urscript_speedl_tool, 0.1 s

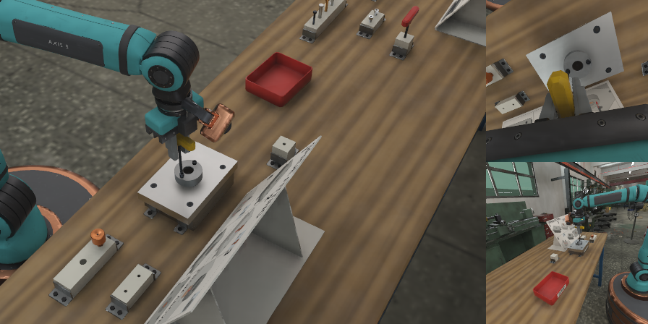R -114 881 850, 0 100 1, 69 0 73, 17. Camera 1041, 1 73 68, 100 -2 0

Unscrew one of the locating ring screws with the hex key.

speedl(in_tool([0.004, 0.006, 0.005, 0.07, -0.02, 2.07]), a=5)
rq_move(253)
